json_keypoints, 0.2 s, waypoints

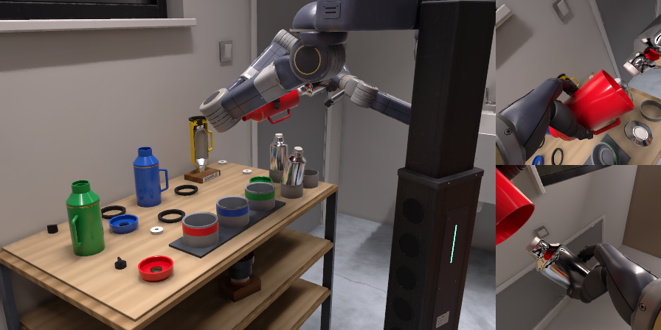R 503 -170 407, 86 -35 -36, 45 21 87, 63, tips 14 11 124, 24 89 126, 6 89 125, -11 43 56, -22 42 51. L 515 59 353, 12 -8 -99, -99 0 -12, 79, tips 14 3 125, 24 -91 125, 6 -92 125, -11 -43 56, -22 -41 51. Base. Camera -726 878 615, 82 -48 -31, -51 -86 -1
{"right": {"points": [399.9, -127.8, 450.3, 484.7, -178.7, 370.6, 522.1, -161.6, 442.8], "thumb": [13.8, 11.1, 124.4], "index": [23.7, 89.3, 125.5], "middle": [6.3, 89.1, 125.4], "ring": [-10.5, 43.0, 55.8], "little": [-22.1, 42.0, 51.1]}, "left": {"points": [500.0, 68.6, 471.6, 465.5, 58.8, 346.8, 563.9, 58.5, 359.0], "thumb": [14.1, 2.7, 124.9], "index": [23.9, -91.1, 125.3], "middle": [6.1, -91.8, 125.1], "ring": [-10.5, -42.9, 55.7], "little": [-22.0, -41.4, 51.1]}, "base": [0.0, 0.0, 0.000]}

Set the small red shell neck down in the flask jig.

{"right": {"points": [398.9, -125.3, 450.8, 487.0, -175.1, 377.8, 517.8, -160.7, 437.6], "thumb": [18.3, 61.9, 106.6], "index": [21.9, 62.5, 122.6], "middle": [5.1, 61.1, 119.3], "ring": [-10.7, 43.3, 55.5], "little": [-21.4, 41.1, 50.7]}, "left": {"points": [498.8, 70.3, 472.4, 471.7, 61.1, 348.4, 555.8, 60.7, 359.1], "thumb": [16.9, -42.8, 121.3], "index": [21.9, -67.8, 124.2], "middle": [5.5, -70.0, 121.7], "ring": [-10.8, -43.2, 55.3], "little": [-21.3, -40.5, 51.9]}, "base": [-61.4, 89.5, 0.094]}
